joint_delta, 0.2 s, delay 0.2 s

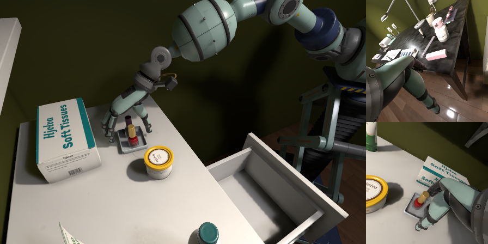R joints -52 141 -39 58 33 27 160, 522 -764 889, 7 7 -99, 62 -78 -1, 87, tips 15 -4 125, 21 99 125, 4 98 125, -12 99 122. L joints 101 15 -91 90 -116 82 -104, 609 -20 951, 0 0 -100, -100 0 0, 96, tips 15 12 123, 21 -106 124, 4 -106 125, -13 -107 122. Torso joints 285. Camera 866 -536 1263, -75 -17 -64, -27 96 6

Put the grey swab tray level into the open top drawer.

R485489518500503484491501t500500500i500499501m500500500r500500500 L500498500498500500499500
